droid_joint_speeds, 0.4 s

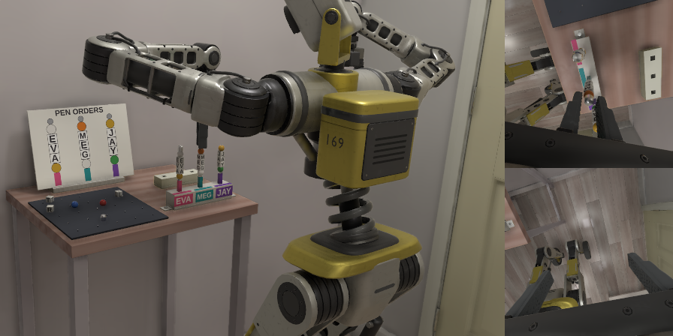R joints 110 72 -70 128 -59 115 -116, 278 -275 271, 0 0 -100, 0 -100 0, 110. L joints 104 34 -95 114 102 -88 145, 372 94 153, 0 0 -100, 91 -41 0, 21. Torso joints 378. Base. Camera -796 860 501, 75 -60 -28, -61 -79 6

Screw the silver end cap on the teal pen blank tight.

[0.00, 0.00, 0.00, 0.00, 0.00, 0.00, 0.00, 0.00, -0.02, 0.00, 0.02, 0.00, -0.01, -0.02, -0.24, 0.92, 0.000, 0.000, 0.000, 0.000]
